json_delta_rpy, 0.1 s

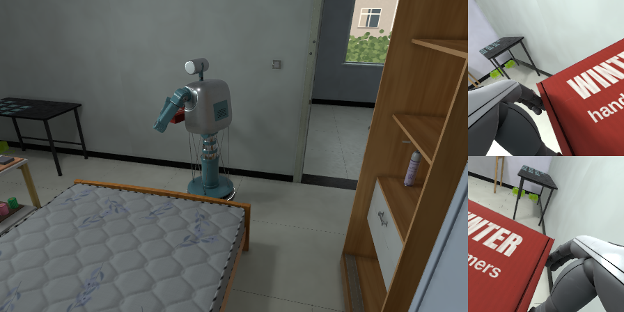R 418 -134 231, 1 33 -94, 100 -2 0, 77, tips 12 2 125, 19 93 125, 4 95 126. L 408 117 229, 3 -29 -95, -99 -11 0, 78, tips 12 -2 124, 19 -94 126, 4 -95 125. Base. Camera -1698 1848 1118, 55 -71 -44, -79 -61 1

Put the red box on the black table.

{"right": {"grip": 0.85}, "left": {"grip": 0.84}, "base": {"forward": 30.6, "left": 11.6, "turn_left": 0.1}}
